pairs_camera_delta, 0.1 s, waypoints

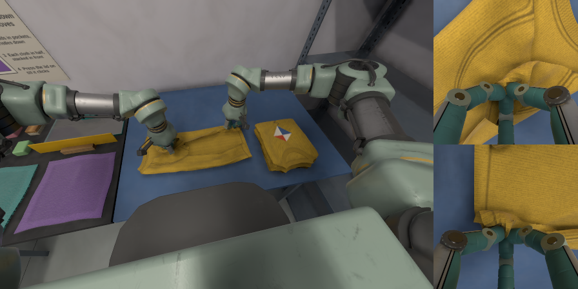R 65 -83 693, -3 46 89, -99 -14 4, 0, tips 0 -9 143, 5 6 143, -5 4 142. L -185 11 619, -3 46 89, -100 -4 -2, 0, tips 0 9 143, 4 -6 142, -6 -3 143. Base. Head -12 54. Camera 552, 0 -58 -82

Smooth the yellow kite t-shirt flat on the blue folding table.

R: position x=+0 y=-1 z=-2 rotation rx=-1.7 ry=+0.4 rz=-0.3 grip=+27 thumb thumb_x=+0 thumb_y=-13 thumb_z=+4 index index_x=+14 index_y=+5 index_z=+4 middle middle_x=-14 middle_y=+8 middle_z=+4 | L: position x=+0 y=-1 z=-2 rotation rx=-1.7 ry=+0.0 rz=-0.2 grip=+25 thumb thumb_x=+0 thumb_y=+13 thumb_z=+3 index index_x=+15 index_y=-5 index_z=+4 middle middle_x=-12 middle_y=-8 middle_z=+4 | base forward=+0 left=+0 turn_left=+0.0 | head pan=-0.1 tilt=+0.0
